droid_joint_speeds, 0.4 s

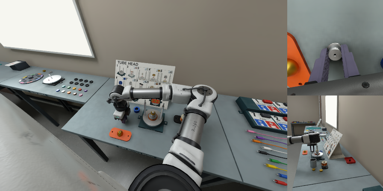R joints 11 98 -92 124 -85 84 9, 489 311 18, 0 0 -100, 97 24 0, 22. Torso joints 597. Base. Camera 243 39 545, 65 35 -68, 47 -88 0

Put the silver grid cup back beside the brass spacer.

[0.13, 0.10, 0.20, 0.09, 0.19, 0.09, -0.02, 0.86, 0.000, 0.000, 0.000, 0.000]
